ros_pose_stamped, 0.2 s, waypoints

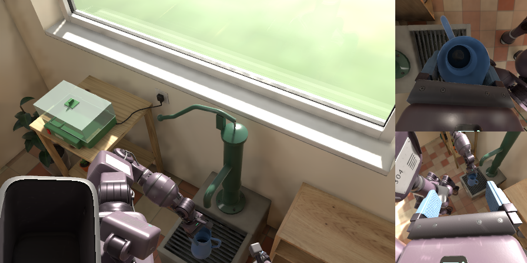R 499 -64 1147, -32 78 -54, 92 39 2, 94. L 444 274 604, 28 -43 -86, -84 -54 0, 75. Camera 352 -381 2127, 11 63 -77, 98 -22 -5
right_pose: {position: {x: 0.4990, y: -0.0639, z: 1.1472}, orientation: {x: -0.480, y: -0.733, z: -0.274, w: 0.396}}
right_gripper: {position: 0.0940}
left_pose: {position: {x: 0.4439, y: 0.2741, z: 0.6041}, orientation: {x: 0.847, y: -0.460, z: 0.234, w: 0.126}}
left_gripper: {position: 0.0746}

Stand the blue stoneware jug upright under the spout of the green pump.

right_pose: {position: {x: 0.4987, y: -0.0640, z: 1.1473}, orientation: {x: -0.480, y: -0.733, z: -0.274, w: 0.396}}
left_pose: {position: {x: 0.4236, y: 0.2995, z: 0.5552}, orientation: {x: 0.855, y: -0.447, z: 0.232, w: 0.120}}
left_gripper: {position: 0.0647}
